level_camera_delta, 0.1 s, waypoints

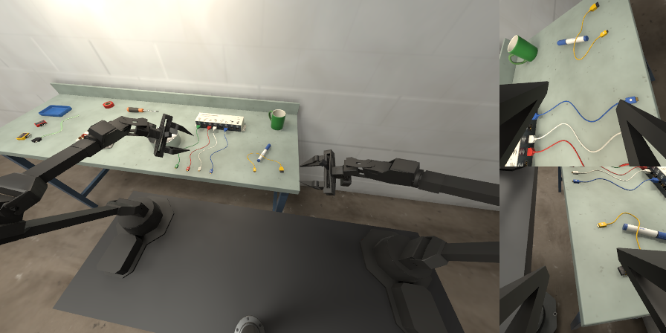R 197 493 366, -76 56 33, 15 -35 93, 57. L -238 440 480, 75 60 29, -32 71 -63, 57. Camera 641, 0 78 63, 100 0 0

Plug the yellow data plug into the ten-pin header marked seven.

R489513511514487482496 L518504500518505514496
